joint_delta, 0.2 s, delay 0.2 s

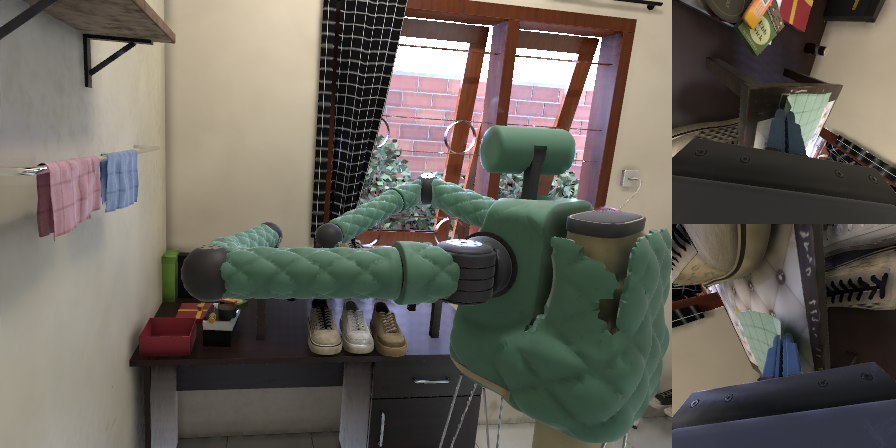R joints 102 14 -107 109 61 -102 38, 746 61 987, 58 -40 -70, -58 39 -71, 2. L joints 88 57 -92 110 68 -45 -62, 855 220 985, 59 -40 -70, 58 -39 71, 2. Torso joints 628. Base. Camera -439 1146 1457, 71 -68 -19, -69 -73 6

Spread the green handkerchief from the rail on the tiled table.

R498496501503501496505513 L498507501506500501499513 B500500500
